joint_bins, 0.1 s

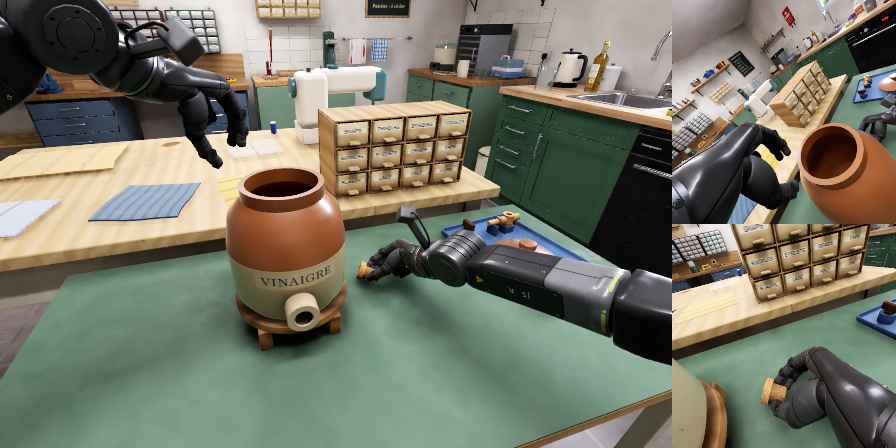R joints 103 22 -109 62 -94 22 -99, 750 -39 27, 13 71 -70, 97 -24 -7, 20, tips 14 28 124, 24 62 126, 7 63 125, -10 42 56, -22 41 51. L joints 125 43 -81 85 81 -68 29, 639 186 327, 29 -9 -95, -91 29 -30, 36, tips 15 -21 124, 24 -72 125, 7 -73 125, -10 -40 66, -21 -39 59. Torso joints 165. Base. Camera 189 6 468, 86 5 -50, 5 -100 -1

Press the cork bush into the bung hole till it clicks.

126 142 133 144 137 130 109 12 128 128 128 128 128 128 128 128 128 128 128 128 128 128 128 128 128 128 128 128 128 128 95 128 128 128 128 128 128 128 128 128 128 128 128 128 128 128 128 128 128 128
